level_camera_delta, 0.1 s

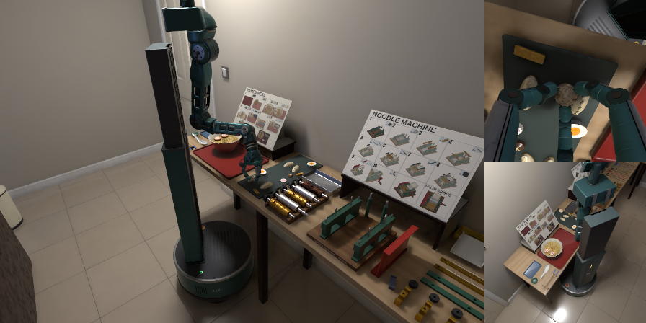R 24 783 1187, 0 100 0, -35 0 94, 29, tips 0 -22 152, 20 11 152, -20 12 152. Base. Camera 836, -2 50 87, 100 5 0

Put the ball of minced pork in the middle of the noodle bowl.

R502473543500504500485t500503499i497498499m503498499 B500500500
